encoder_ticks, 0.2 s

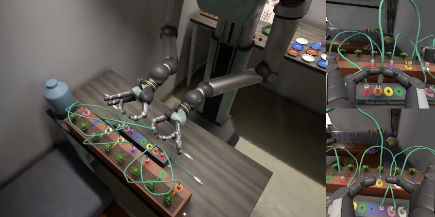R joints 8 6 -41 96 36 -27 88, 658 -49 187, 96 7 -26, 9 -99 9, 17, tips 0 -18 129, 23 103 129, 0 17 130, -23 103 129. L joints 1 9 -39 91 35 -8 98, 629 83 143, 99 -4 -12, -4 -100 0, 0, tips 0 12 129, 23 -101 130, 0 -6 132, -23 -103 128. Torso joints 810. Base. Camera 968 396 855, -50 -41 -76, -64 77 0
2135,2121,1586,3144,2453,1739,3051,17,0,-18,129,23,103,129,0,17,130,-23,103,129,2055,2146,1607,3085,2450,1961,3165,0,0,12,129,23,-101,130,0,-6,132,-23,-103,128,810,0,0,2048

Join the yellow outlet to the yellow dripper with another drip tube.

2150,2140,1561,3190,2499,1627,2947,17,0,-19,129,23,103,129,0,17,130,-23,102,129,2067,2128,1593,3050,2474,1986,3169,0,0,8,127,23,-105,127,0,0,128,-23,-104,128,810,0,0,2048
